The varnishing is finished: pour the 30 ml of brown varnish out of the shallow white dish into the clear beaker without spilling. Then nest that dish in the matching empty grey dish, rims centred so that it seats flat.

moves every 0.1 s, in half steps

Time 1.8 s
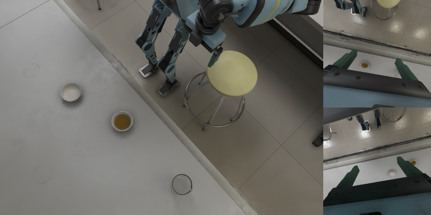C570 R471655432500600500566500425110e425621490 L536675360499600500567501426110e607638387

hold
hold
L502504495498502501500
L505512484496506502500
L506520474494510501500e506516494
L509528466494514501500e508518493
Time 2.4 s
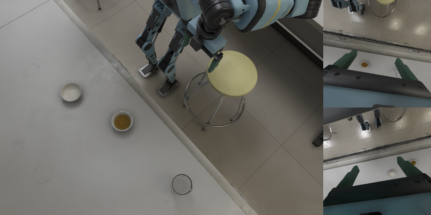C570 R471655432500600500566500425110e425621490 L537678355498600497563499422110e608641386

L511536458491518500500e510528490
L511542449487524500500e512536484
L510552444486528499500e511542483
L510558440483532498500
L507566437482538496500
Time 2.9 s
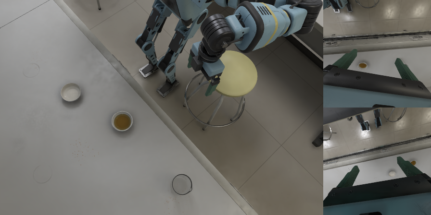C570 R471655432500600500566500425110e425621490 L540692341497599485541488410110e611651381

L499568436480544493500e502556474
L492574436478550489500e498560471
L484578438474556487500e494564472
L476578443473560483500e488566470
L463574449472564481500e484564470
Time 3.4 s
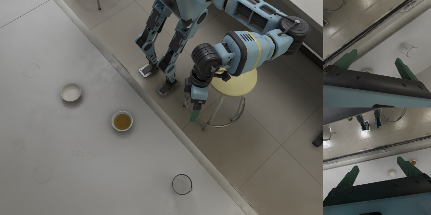C570 R471655432500600500566500425110e425621490 L536713324496594466490466407110e610668374

L452570453470568478500e476562468
L439566460469570476500e471556468
L426560470467574473500
L418552479466574471500
L409542488463574470500e456546469
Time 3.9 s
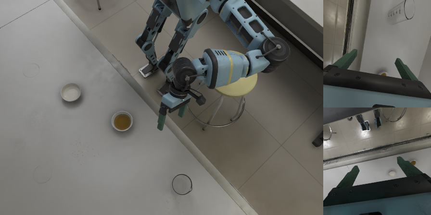C570 R471655432500600500566500425110e425621490 L520728316488584447433454442110e601684365

L405532497461574471500
L394524506456578469500
L398520517459570470500e453530476
L407510521461562474500e454520479
L411502526461558478500e459518484
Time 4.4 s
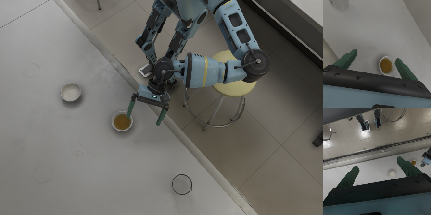C570 R470655432500600500566500425110e425621490 L494734318469567432406469513110e588692359

L421502530463552479500e460516485
L430498531467544482500e464512488
L439498531471536484500e469510490
L451496527475530488500e473506492
L463498520482524492500e481504494
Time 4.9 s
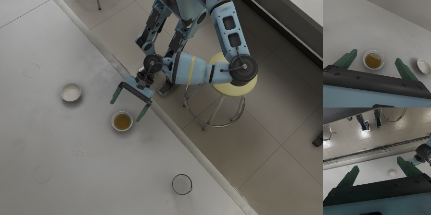C570 R470655432500600500566500425110e425621490 L475734327450552431417496556110e579696356

L478498514488516495500
L490498508494508497500
hold
hold
L501512493
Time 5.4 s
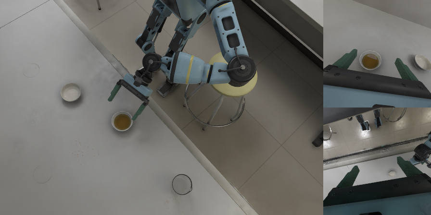C570 R471655432500600500566500425110e425621490 L473733328448550431421500561110e578696355

L501524486
L500538479
L495546475501498502500
L494546476
L493538479
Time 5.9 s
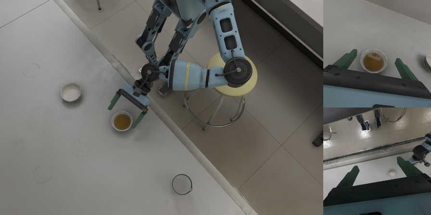C570 R471655432500600500566500425110e425621490 L472744322448550431420499560110e576699356

L493530483
L493520488
L497510495
hold
hold
L500500500500500500468
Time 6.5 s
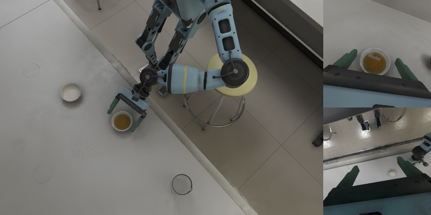C570 R471655432500600500566500425110e425621490 L471748320448550431420499560110e575702356

hold
hold
hold
hold
hold
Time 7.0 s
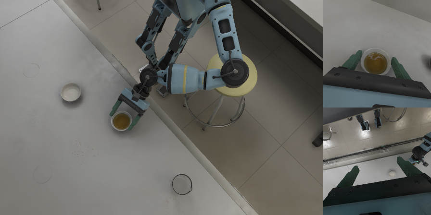C570 R471655432500600500566500425110e425621490 L471748320448550431420499560084e575702356

L500500500500500500493
L500500500500500500504
hold
hold
hold
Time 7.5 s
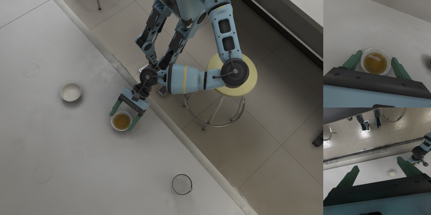C570 R471655432500600500566500425110e425621490 L471748320448550431420499560084e575702356

hold
hold
L502488499
L504472498
L509452491498496501500
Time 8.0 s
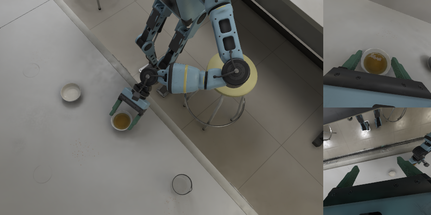C570 R471655432500600500566500425110e425621490 L471746320448550431420499560084e575700356

L515442482498490501500
L528436469500482500500
L540436453500474500500
L551444443500470500500
L554456441500466500500
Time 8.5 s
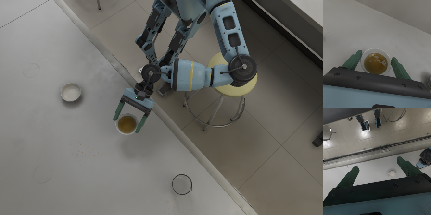C570 R471655432500600500566500425110e425621490 L480730310461550422410499544084e578695355

L554466441500464500500e498482496
L551474443500464500500
L551478443500464500500
L551484443500464500500
L551488443499464498500
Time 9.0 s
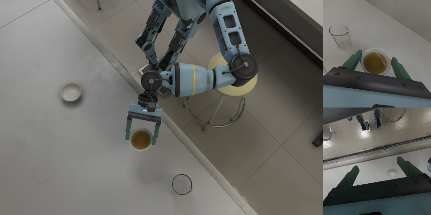C570 R471655432500600500566500425110e425621490 L494723294489550414401499512084e576692354

L552490442499464498500
L557490437500464500500
L560492435498466501500
L561496432498470501500
L561498432500474500500
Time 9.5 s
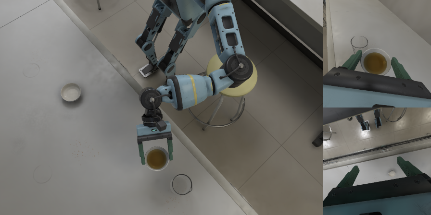C570 R471655432500600500566500425110e425621490 L510721277517550415402500480084e572692353

L554500441500482500500
L542500452500490500500
L531502465
L522500477499498498500
L512500489
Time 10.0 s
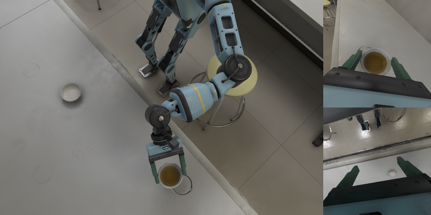C570 R471655432500600500566500425110e425621490 L520721265525550417404500470084e571692353

hold
hold
hold
L500500500
hold
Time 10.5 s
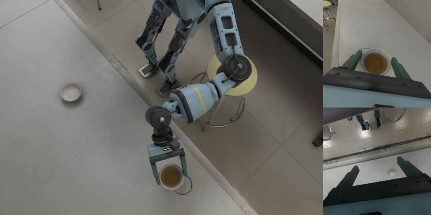C570 R471655432500600500566500425110e425621490 L521721264526550417405500470084e571692353

hold
hold
hold
hold
L500498500504500507500e504490500
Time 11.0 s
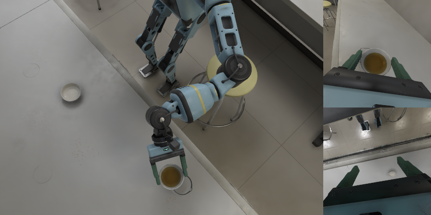C570 R471655432500600500566500425110e425621490 L521721264526550417405500470084e571692353

L500498500508498514500
L503496501512494521500
L503498501514492526500
L504496498515492528500
L503496496515490528500
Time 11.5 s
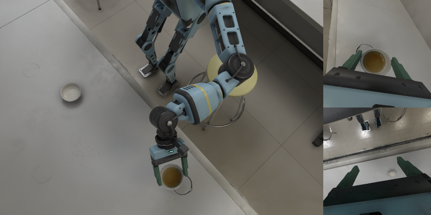C570 R471655432500600500566500425110e425621490 L522721264519563425408485464084e572690353

L503496496513490525500
L501498497512492521500
L503498496511490519500
L502498495509490520500
L502498495509490520500
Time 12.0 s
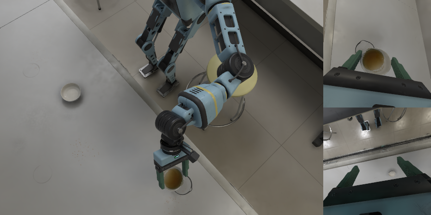C570 R471655432500600500566500425110e425621490 L522720263511574434416471454084e571689353

L503498496509490520500
L503498496507488521500
L503498496506488519500
L503500496506488519500
L502498495506486519500
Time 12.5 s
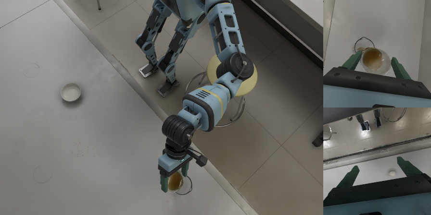C570 R471655432500600500566500425110e425621490 L523720262504580440427461444084e571689353

L504498495506486519500
L504498495505486518500
L507500496503486519500
L504500495503486519500
L504500495503486519500
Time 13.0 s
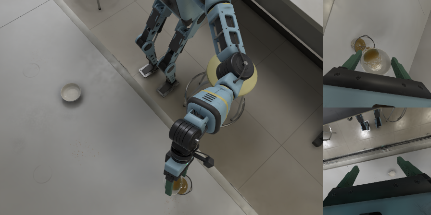C570 R471655432500600500566500425110e425621490 L524720260496583444445451432084e571689353

L504498495502486520500
L505498497502484520500
L505498497503484521500
L505500497501484522500
L508500498501484522500
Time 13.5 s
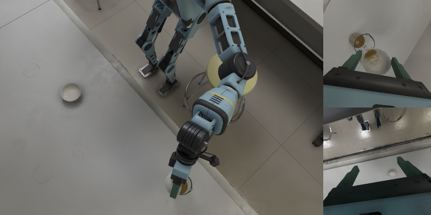C570 R471655432500600500566500425110e425621490 L525720259488582444466444424084e573690353

L508498498500482525500
L508500498498482530500
L511500499497482531500
L512500500497482531500
L510498501496482534500
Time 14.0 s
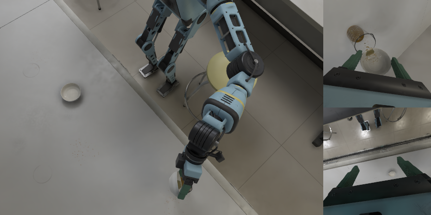C570 R471655432500600500566500425110e425621490 L528720259478577441493438422084e582691356

L510498501494484535500
L510498501493486533500
L508498502493488529500
L506498503494492522500
L505498502495496516500
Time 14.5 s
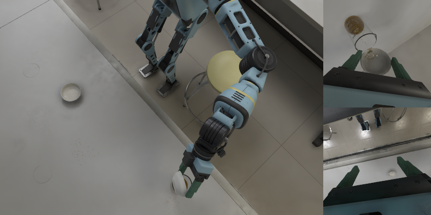C570 R471655432500600500566500425110e425621490 L530719259465564432524436427084e592690361

hold
hold
hold
hold
hold
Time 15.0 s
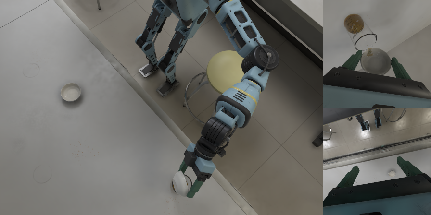C570 R471655432500600500566500425110e425621490 L531719259463563431526436428084e594689361

hold
hold
hold
hold
hold
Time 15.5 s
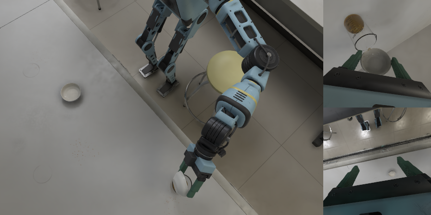C570 R471655432500600500566500425110e425621490 L531719259463563431526436428084e594689361

hold
hold
hold
hold
hold
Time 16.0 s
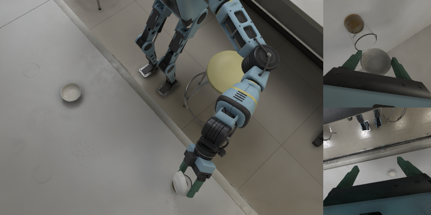C570 R471655432500600500566500425110e425621490 L531719259463563431526436428084e594689361

hold
hold
L500500500496504497500
L498498501492508493500
L497498504487514489500
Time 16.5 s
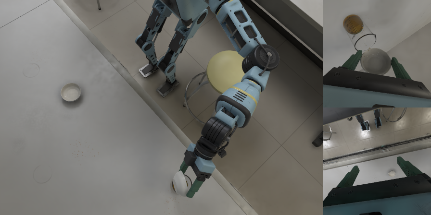C570 R471655432500600500566500425110e425621490 L531719259463562431524434428084e594689361

L496496505482518485500
L490496508481522481500
L485494510481524481500
L480494513481524481500
L476496518478524480500
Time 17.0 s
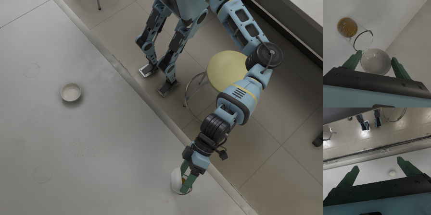C570 R471655432500600500566500425110e425621490 L527718261458556428497420440084e597688363

L471496523478524480500
L469496526480524479500
L463494529481524481500
L460496531479524482500
L455498534478524480500
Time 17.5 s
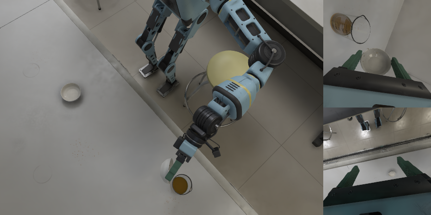C570 R471655432500600500566500425110e425621490 L518717269452549428469413461084e599687364

L452498538480524479500
L448498542481524481500
L444500544481524481500
L439502547478524480500
L438502550478524480500e486504492
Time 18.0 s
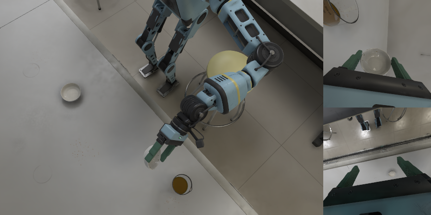C570 R471655432500600500566500425110e425621490 L504717280445545430447416488084e597688363

L436502553478524480500
L432500555479524482500
L429506557481524481500
L427506558480524479500
L425508559480524479500
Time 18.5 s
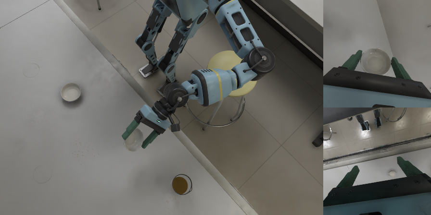C570 R471655432500600500566500425110e425621490 L485718295437543435432428518084e591692360

L423510560478524480500
L423512563478524480500
L423512563481524481500
L421512564481524481500
L422516566480524479500
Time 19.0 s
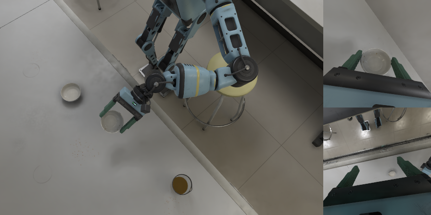C570 R471655432500600500566500425110e425621490 L466721310432543441428446543084e578700356

L422516566478524480500
L421518564478524480500
L423520563479524482500
L424520562481524481500
L426522561480524479500
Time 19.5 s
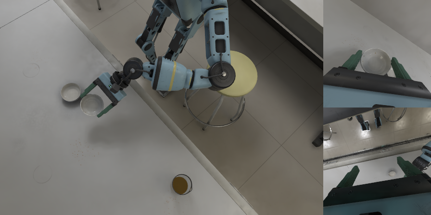C570 R471655432500600500566500425110e425621490 L443727330427545449434473570084e560706354

L428522560480524479500
L431524558480524479500
L434526554481524481500e433498502
L437528552486518487500e434502509
L442528548492510493500
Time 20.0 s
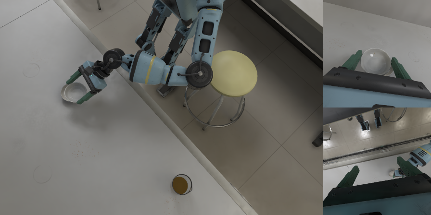C570 R471655432500600500566500425110e425621490 L424734345425550456448498585084e541707355

L455524538495504496500
L470520528
L484508513
L496502505
hold
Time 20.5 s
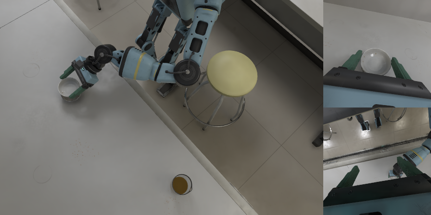C570 R471655432500600500566500425110e425621490 L417738352426550456449501586084e533710358

hold
hold
hold
hold
hold
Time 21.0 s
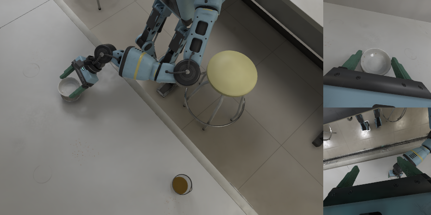C570 R471655432500600500566500425110e425621490 L417738352425550456449500586084e533710358

hold
hold
L499504498
L497508495
L497510495
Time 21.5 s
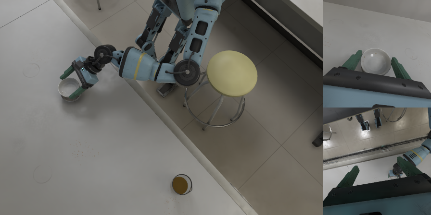C570 R471655432500600500566500425110e425621490 L416739351426550456449500586084e533710358

L499508494501500502500
L499510494
L498510496
L498510501
L500510500
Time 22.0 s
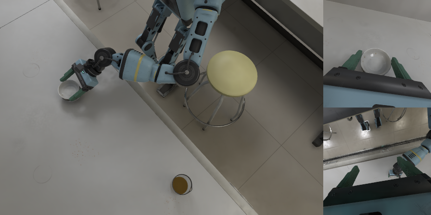C570 R471655432500600500566500425110e425621490 L416741350425550456449500586084e533711359

L500510500
L500510500
L500512500
L500512500
L500512500
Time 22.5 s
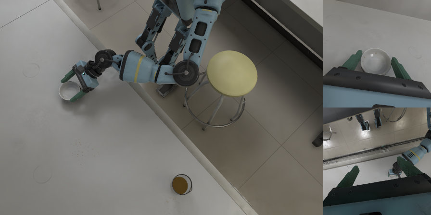C570 R471655432500600500566500425110e425621490 L416744350425550456449500586084e533713359

L500500500
hold
L500500500
hold
hold
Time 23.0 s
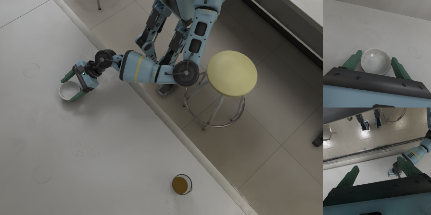C570 R471655432500600500566500425110e425621490 L416744350425550456449499586084e533713359

hold
hold
hold
L500500500500500500520
hold
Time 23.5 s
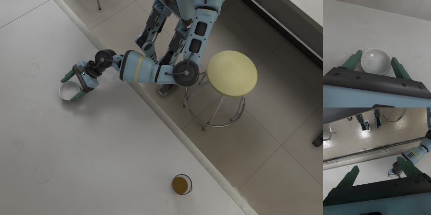C570 R471655432500600500566500425110e425621490 L416744350425550456449499586084e533713359

hold
hold
hold
L505490502
L512476505
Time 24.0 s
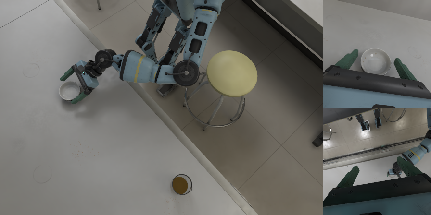C570 R471655432500600500566500425110e425621490 L416743351425550456449499586104e533713359

L523460513
L536448524
L548442529
L550444529
L544456526
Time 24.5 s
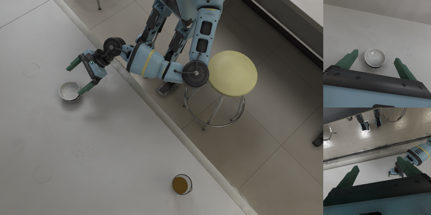C570 R471655432500600500566500425110e425621490 L427730356425550456449499586104e541707355

L531470519
L517482511
L507492505
hold
hold
